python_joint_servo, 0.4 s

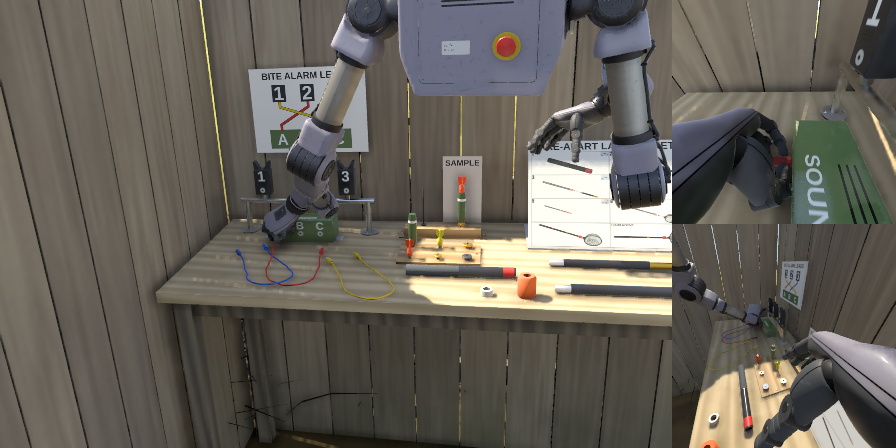R joints -4 11 137 69 -109 -9, 298 -123 304, -41 32 -85, 52 85 7, 96, tips 15 -12 123, 26 105 124, 5 106 125, -16 106 122, -40 102 103. L joints -9 27 64 -18 -54 147, 322 632 24, 47 18 -87, 50 -86 9, 1, tips 13 -35 107, 22 -59 109, 5 -43 70, -11 -40 63, -27 -38 56. Torso joints 675. Base. Camera -1261 -185 696, 87 35 -34, 35 -93 -6
right.servo_j([-0.064, 0.197, 2.383, 1.198, -1.905, -0.159])
right.gripper.move(0.096)
right.move_thumb(0.015, -0.012, 0.123)
right.move_index(0.026, 0.105, 0.124)
right.move_middle(0.005, 0.106, 0.125)
right.move_ring(-0.016, 0.106, 0.122)
right.move_little(-0.040, 0.102, 0.103)
left.servo_j([-0.163, 0.476, 1.112, -0.319, -0.937, 2.572])
left.gripper.move(0.001)
left.move_thumb(0.013, -0.035, 0.107)
left.move_index(0.022, -0.059, 0.109)
left.move_middle(0.005, -0.043, 0.070)
left.move_ring(-0.011, -0.040, 0.063)
left.move_little(-0.027, -0.038, 0.056)
torso.move(0.675)
base.move(0.000, 0.000, 0.000)

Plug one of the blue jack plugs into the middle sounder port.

left.servo_j([-0.299, 0.536, 1.233, -0.299, -0.847, 2.552])
left.gripper.move(0.010)
left.move_thumb(0.016, -0.029, 0.109)
left.move_index(0.023, -0.065, 0.110)
left.move_middle(0.005, -0.043, 0.074)
left.move_ring(-0.012, -0.040, 0.065)
left.move_little(-0.027, -0.038, 0.059)
